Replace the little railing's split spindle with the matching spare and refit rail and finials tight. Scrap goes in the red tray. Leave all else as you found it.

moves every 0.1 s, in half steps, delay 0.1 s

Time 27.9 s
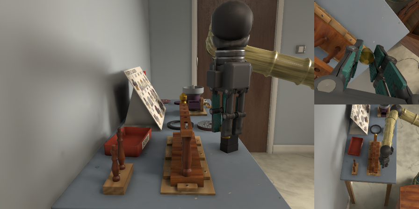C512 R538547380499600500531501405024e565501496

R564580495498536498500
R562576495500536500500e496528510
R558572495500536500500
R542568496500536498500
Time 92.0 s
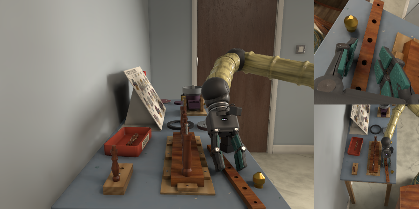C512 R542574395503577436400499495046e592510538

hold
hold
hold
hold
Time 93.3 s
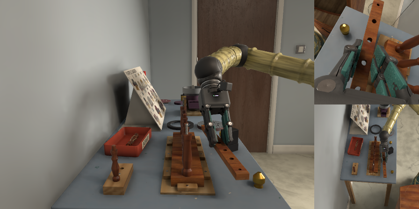C512 R535555401501576436400499498027e596504541

R452422540500508500500
R452426540500508500500
R450436542500508500500
R450452544500508500500
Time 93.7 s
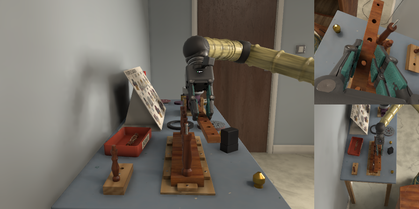C512 R523537411497576435400500505027e600499542

R456474536500506500500
R469490527500504500500
R485498511
hold
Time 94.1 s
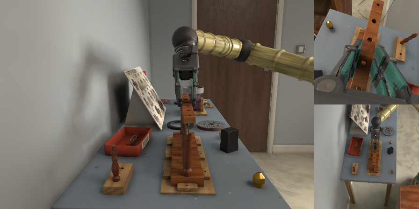C512 R515532419495576435400500509027e600499542

hold
hold
hold
R500500500
R500506500
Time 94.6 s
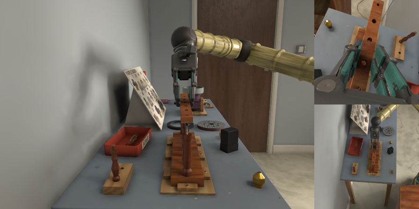C512 R515532419494576436400500509027e600499542

R500510498
R500510498
R500508500
R500508500
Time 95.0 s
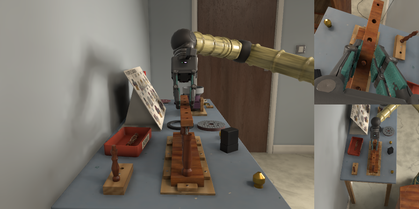C512 R515534418494576436400500509027e600499542

R500510500
R500510498
R500510498
R500508500
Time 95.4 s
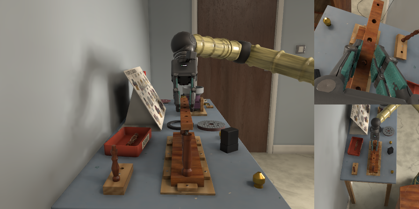C512 R515537418494576436400500509027e600500543

R500508500
R502510500
R502510500
R500510500
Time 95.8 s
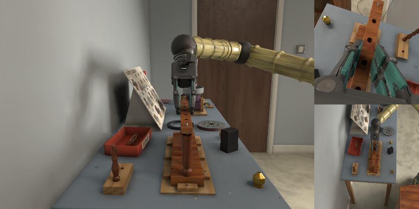C512 R515539419494576436400500509027e600501543

R500510498
R500510498
R502506498
hold
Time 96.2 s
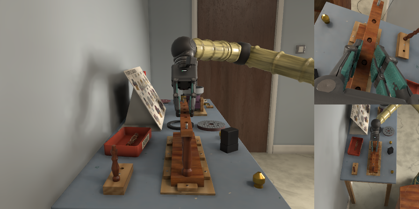C512 R515540419494576436400500509027e600502543

hold
R500500500500500500500
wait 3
R500500498500500500519
hold
hold
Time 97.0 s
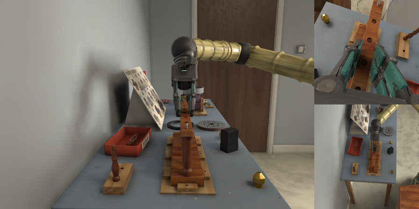C512 R515540419494576436400500509030e600502543

hold
hold
R502490498504494502500
R502478498510486504500
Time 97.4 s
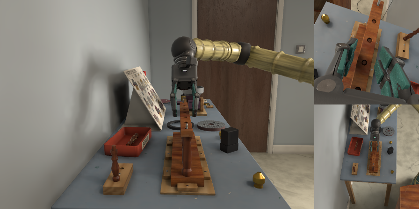C512 R515540419494576436400499508046e600501543

R511464488516478507500
R523458475522472507514
R536462464524470509500
R544474454522470509500
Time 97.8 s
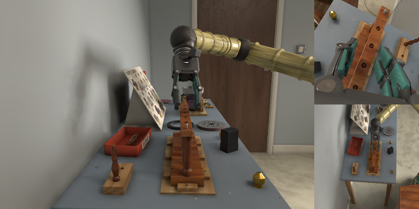C512 R517534416500583444400495493046e597496538

R553500448522472509500
R557526443522470509500
R559540439522470507500
R559546439522470507500
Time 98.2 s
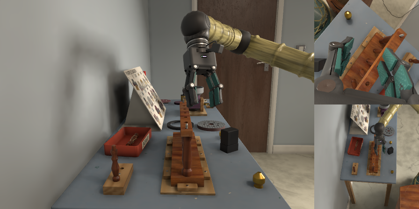C512 R529533405504591459405491470060e592488529

R559552441522470509500
R557558443522470509500
R555562447522470509500
R551564448522470509500
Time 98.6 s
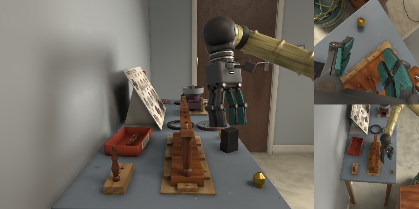C512 R543546391506597478417492445060e582482513

R548566452522470509500
R544564456520472509500
R534548466518476507500
R523532477514480507500
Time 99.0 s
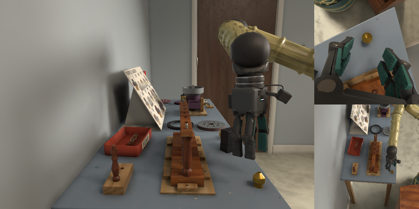C512 R553561381502600494431497427060e575479497

R511516488508488504500
R504504496
hold
hold
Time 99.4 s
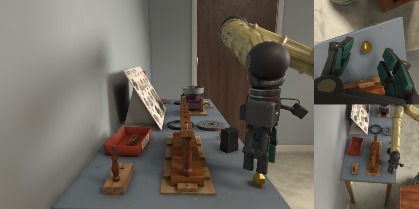C512 R555564378500600500437500422060e574479494

R502516500500500500486
R502534500
R500540500
R500538500
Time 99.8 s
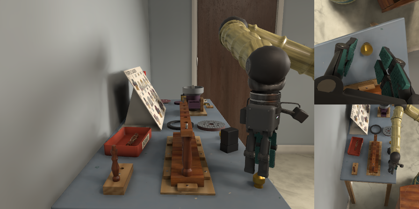C512 R555567378500600500437500422046e573480493

R502534500
R500528500
R500516500
R500506500
